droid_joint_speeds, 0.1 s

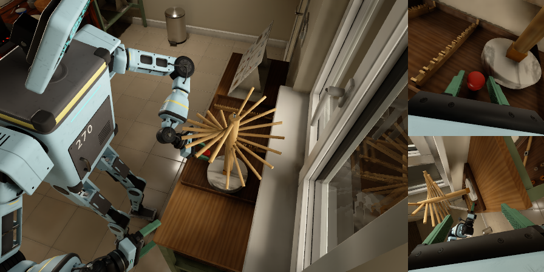R joints 4 41 5 115 -83 60 31, 404 -249 958, 42 83 -37, -17 -33 -93, 110. L joints 80 35 -115 115 2 -88 118, 464 184 855, 80 19 -57, 23 -97 0, 52. Torso joints 495. Base. Camera 642 -460 1815, -17 60 -78, 96 27 -1

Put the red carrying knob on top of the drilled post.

[0.00, 0.00, 0.00, 0.00, 0.00, 0.00, 0.00, 0.00, 0.01, 0.00, 0.01, -0.04, 0.01, 0.04, -0.01, 0.53, -0.001, 0.000, 0.000, 0.00]
